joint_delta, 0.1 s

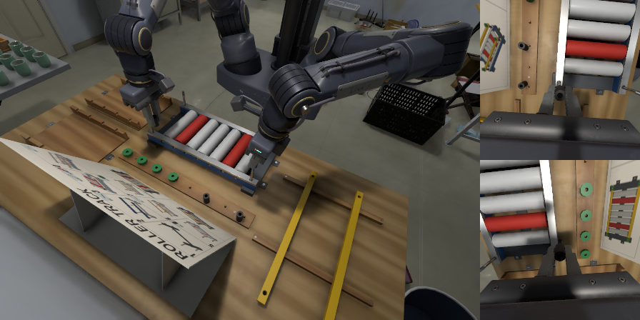R joints -18 45 -15 75 -11 63 -79, 564 -150 940, 0 0 -100, 100 3 0, 16. L joints 31 54 61 84 -56 76 -51, 538 162 938, 0 -20 -98, -100 -2 0, 17. Torso joints 506. Camera 878 279 1372, -57 -27 -77, -50 86 7

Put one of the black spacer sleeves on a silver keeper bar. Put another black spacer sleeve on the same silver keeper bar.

R527458496528491504467484 L500501499499500500499484
